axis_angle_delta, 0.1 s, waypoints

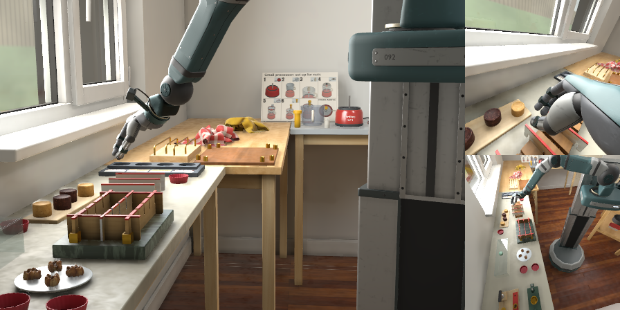R -49 -741 125, 34 -41 -85, -69 -72 7, 12, tips 15 33 124, 22 60 125, 5 60 126. Base. Camera 1137 227 356, -87 -47 -16, -48 88 -1

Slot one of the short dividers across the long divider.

position: -0.1 0.0 0.0; rotation: 0.16 -0.59 0.79 0.2; gripper: 1.3; thumb: 0.0 0.0 0.0; index: 0.0 0.1 -0.1; middle: 0.0 0.0 0.0
base: 11.0 -1.0 -11.1
